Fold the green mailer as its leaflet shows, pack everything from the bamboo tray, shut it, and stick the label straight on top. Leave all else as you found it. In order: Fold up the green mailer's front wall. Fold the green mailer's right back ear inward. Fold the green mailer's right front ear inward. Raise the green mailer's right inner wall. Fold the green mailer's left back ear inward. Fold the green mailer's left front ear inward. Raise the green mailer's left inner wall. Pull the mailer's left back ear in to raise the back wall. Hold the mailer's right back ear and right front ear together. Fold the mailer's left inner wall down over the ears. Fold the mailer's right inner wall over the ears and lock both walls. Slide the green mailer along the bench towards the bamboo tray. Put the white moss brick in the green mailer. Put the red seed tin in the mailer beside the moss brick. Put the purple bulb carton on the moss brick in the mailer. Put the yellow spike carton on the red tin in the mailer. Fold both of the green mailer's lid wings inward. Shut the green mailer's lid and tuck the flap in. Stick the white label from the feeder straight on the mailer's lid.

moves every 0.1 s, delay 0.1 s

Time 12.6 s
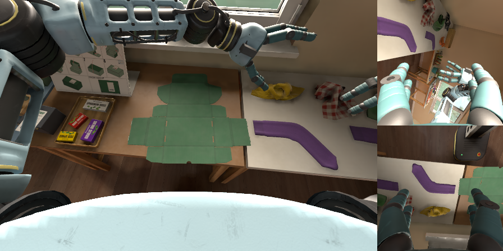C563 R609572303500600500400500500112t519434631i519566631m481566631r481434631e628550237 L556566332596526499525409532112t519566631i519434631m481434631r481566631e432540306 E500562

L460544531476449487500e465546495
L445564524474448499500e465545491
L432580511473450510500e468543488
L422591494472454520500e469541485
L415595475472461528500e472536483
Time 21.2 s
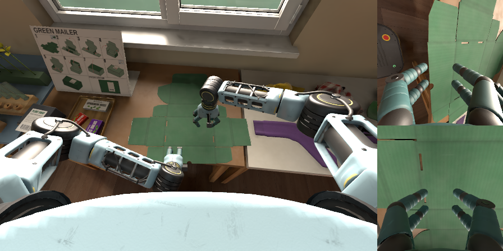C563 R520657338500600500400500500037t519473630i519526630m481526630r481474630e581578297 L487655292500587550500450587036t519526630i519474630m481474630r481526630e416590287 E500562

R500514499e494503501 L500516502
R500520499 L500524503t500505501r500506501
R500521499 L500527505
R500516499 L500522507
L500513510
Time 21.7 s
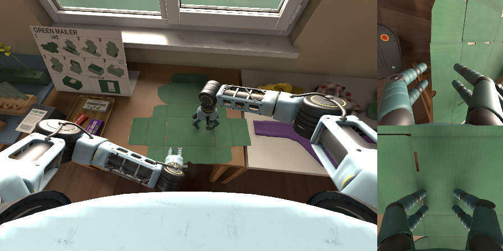C562 R520663338500600500400500500049t519467631i519532631m481532631r481468631e578580297 L488664295500587550500450587050t519533631i519467631m481467631r481533631e418592286 E500562

L500505511
Rt500500501i500501501m500501501r500499501 L500500512
Ri500502501m500502501 L500494510
L500487506
L500479505
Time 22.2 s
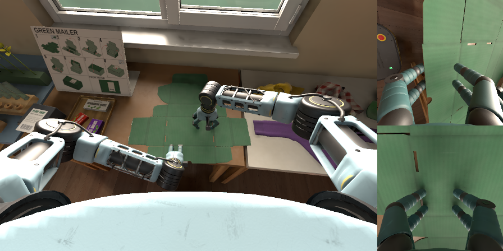C562 R520663338500600500400500500049t519467631i519532631m481532631r481468631e578580298 L487663299500587550500450587051t519533631i519466631m481466631r481533631e417591287 E500562

L500473509
Rm500503500 L500469517498500500500
Ri500503500r500498500 L501468525493500500500i500503500m500503500
L501470533488500501500m500505500
L502475539482500501500i500506500m500506500
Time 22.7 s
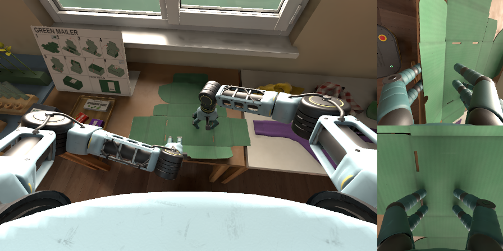C562 R520663339500600500400500500049t519467631i519533631m481533631r481467631e578580298 L487652305500590545500455590054t519533631i519463631m481463631r481533631e414585291 E500562

Ri500503501 L502482544478500500500i500506500m500507500
Ri500502501 L502489548475500500500i500506500m500507500
L502497548476500499500i500506500m500508500
R502506498500500500500m500501501 L502505544478500499500i500507500
Rt500498501i500501501 L502511537482500499500m500508500
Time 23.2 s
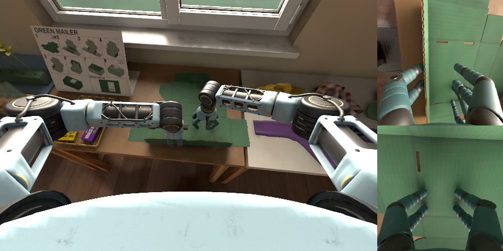C562 R519663339500600500400500500050t519468631i519534631m481534631r481467631e578580298 L487649322499599514501486599050t519533631i519467631m481466631r481533631e416577296 E500562

L501513530486499499500m500507499
Ri500500501 L501512522490500499500
Li500503499m500506499
Rt500497500m500499500r500501500 L500501502500500500500
Rt500496500i500499500 L500493490506500500500i500502499m500505499
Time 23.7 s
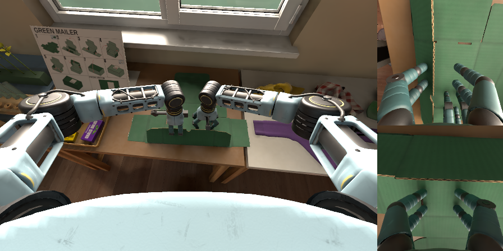C562 R519662338500600500400500501050t519468631i519534631m481534631r481466631e578580298 L488653329500600500501500600048t519533631i519469631m481468631r481533631e421578297 E500562

L500488482510500500500
L500487478511500500500i500501500
Rt500496501 L500491477511500500500i500499500m500503500
Ri500499500m500499500 L500497476511499500500
Rr500502500 L501503473512499500500i500498500m500502500
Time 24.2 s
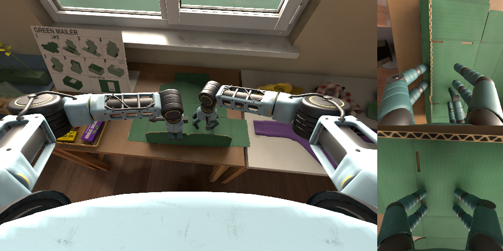C562 R520662338500600500400500501050t519468631i519534631m481534631r481466631e578580298 L488649321500599515501485599048t519533631i519469631m481470631r481533631e416577295 E500562

Rt500496501 L500507470513500500500i500498500
L501510465515500500500m500501500
Ri500499500m500499500r500503500 L501511460516500500500m500500499e498512492
Rt500495501 L501509464514500500500m500498500
L501505476509500500500m500497500
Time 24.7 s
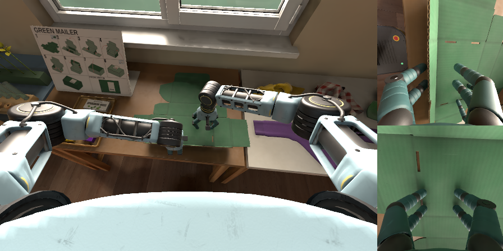C562 R520663338500600500400500501050t519468631i519534631m481534631r481466631e578580298 L488653308500594534501466594049t519533631i519468631m481470630r481533631e414582292 E500562

Ri500498501
Rr500504500
hold
Ri500498500m500498500 L501500499500500500500
Rm500499500
Rt500495500m500501500
R503505499500500501500m500501500 L500500501t500495500i500505500m500505500r500495500
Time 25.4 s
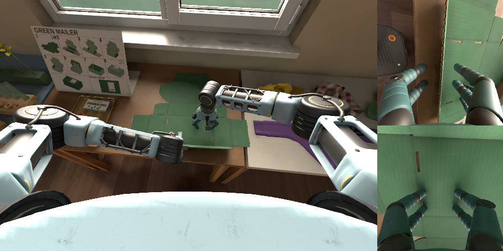C562 R519663338500600500400500501050t519467631i519533631m481533631r481466631e578580298 L488653306500593537500463593049t519533631i519468631m481468631r481533631e414583292 E500562

R509498502501500507500r500504500 L497499505500503500500
R515489505502500513500 L494499508500505500500t500495500r500495500
R522483510504500519500i500499500r500503500 L495499507t500495500i500505500m500505500r500495500
R525479513504499522500i500501500r500500499 Lt500495500i500504500m500505500r500495500
R527481514505499522500t500503500r500498500 Lt500495500i500505500r500495500
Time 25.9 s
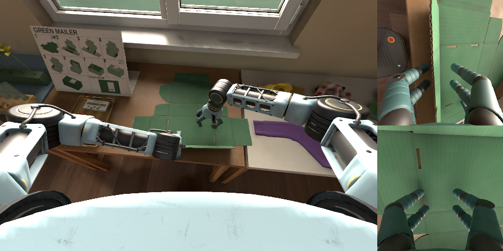C563 R524659341483599503401483500053t519463631i519532631m481533631r481470631e589579293 L486653307502593537504463593036t519526631i519474631m481474631r481526631e412581291 E500562

R529485516504500522500t500504500r500497500 Lt500495500i500504500m500505500r500495500
R531489519505500522500 Lt500495500i500504500m500504500r500495500
R533494521504500522500 Lt500495500i500504500m500504500r500495500
R536497523505500522500 Lt500495500i500504500m500504500r500495500
R538501524505500521500 Lt500495500i500504500m500504500r500495500
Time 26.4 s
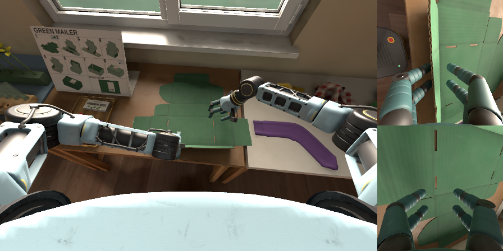C563 R536654349454588507411454498050t519466631i519533631m481533631r481467631e601579284 L486653308502593537505463593023t519518631i519479631m481480631r481520631e411581291 E500562

R540504526505500521500 Lt500495500i500504500m500504500r500495500
R539507525505500520500 Lt500495500i500504500m500504500r500495500
R528506518504501515500 Lt500495500i500504500m500504500r500495500
R515504509 Lt500495500i500504500m500504500r500495500
Lt500495500i500504500m500504500r500495500
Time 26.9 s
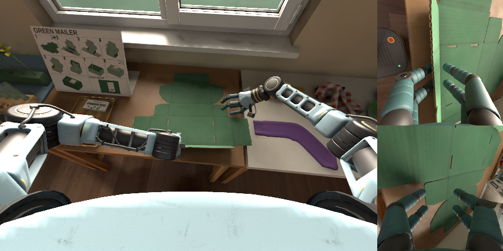C563 R549656358434574512425434496050t519466631i519533631m481533631r481467631e599585282 L486653308502593537505463593011t519511631i519484631m481485631r481513631e411581291 E500562

Lt500495500i500499500m500504500r500495500
Lt500495500i500499500m500504500r500495500
Lm500499500r500495500
Lt500498499i500504499m500503499r500497499
Lt500495497i500511496m500510496r500491495
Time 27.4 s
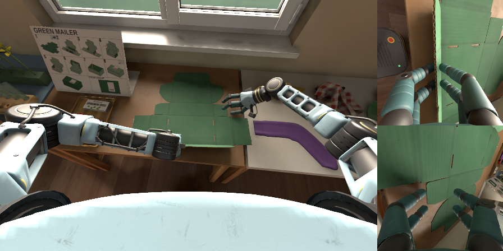C563 R549656358434574512425434496050t519466631i519533631m481533631r481467631e599585282 L486653308502593537505463593004t519505631i519485631m481487631r481506631e411581291 E500562

Lt500488493i500520491m500520491r500483490
Lt500486493i500522490m500523489r500480489
Lt500487493i500520491m500521489
Li500519491
R499499499
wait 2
L496498499500500495500
R499499499 L494497500500500490500
L492496500500500487500
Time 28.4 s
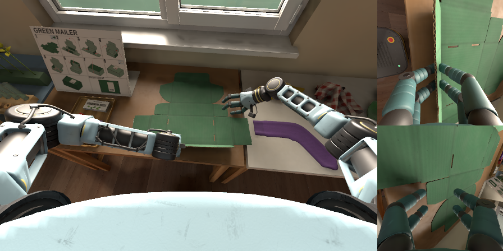C563 R549656358434574512425434496050t519466631i519533631m481533631r481467631e599585282 L485653308504593537504463593000t519503630i519490630m481490630r481504630e409580289 E500562

R498499499 L492495500500500487500
R493499503500498500500 L494496499
R488499506500497500500 L496498499500500494500
R479499506
R474499504 L499501499500500499500
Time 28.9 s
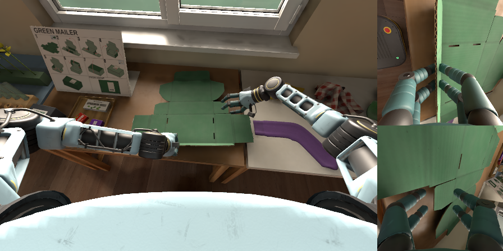C563 R546656360433574511426433494050t519466631i519533631m481533631r481467631e596585284 L483651308515592537499463593000t519503630i519490630m481490631r481503630e402579286 E500562

R478499501 L502502499500500504500
R486498500500500499500 L506504499500500509500t500488494m500522488r500483489
R487491499500501493500e503490506 L508507499500500512500
R483484499500501487500e506481509 L508509500500500511500
R477480499500502481500 L505507500500500508500
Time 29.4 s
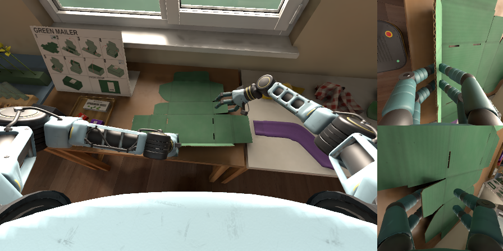C563 R539654360438578511422438495050t519466631i519533631m481533631r481465631e595583286 L485653308505593537503463593000t519503630i519490630m481490631r481504630e409581289 E500562

R472480499500502479500r500502500 L502504499
R469485500499503478500
R469490501499503478500r500503500
R470496501499503478500
R470500501500503478500
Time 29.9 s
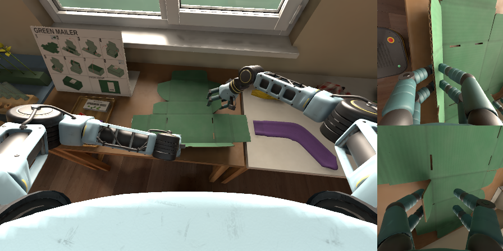C563 R528650360464593512407464498051t519466631i519533631m481533631r481466631e590576294 L486654308501593537504463593000t519503630i519489630m481491630r481504630e412582291 E500562

R471504501500503480500t500501499
R472506501500503482500r500502500
R475509500500502485500t500502499
R478509500500501488500t500502500r500499500
R484507500500501492500r500499500
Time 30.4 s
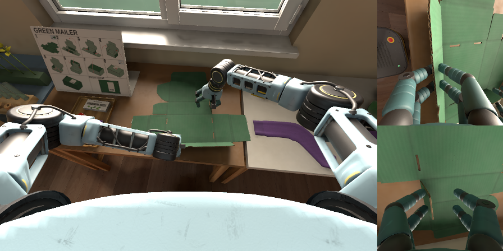C563 R519652361486598512401486501051t519466631i519533631m481533631r481468631e574574301 L486654308501593537504463593000t519502630i519489630m481491630r481504630e412582291 E500562

Rt500502500 Li500520489r500482490
hold
Rt500502500
hold
hold
